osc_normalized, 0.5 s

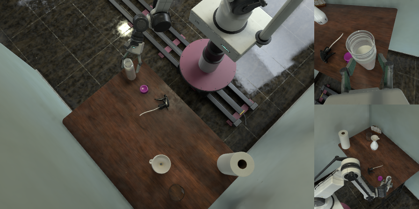R 624 -171 111, 64 33 -69, 45 -89 0, 70. Camera 864 295 1287, -17 -18 -97, -74 67 1

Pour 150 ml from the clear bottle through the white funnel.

[0.054, 0.029, -0.056, 0.000, 0.000, 0.000, -0.08]
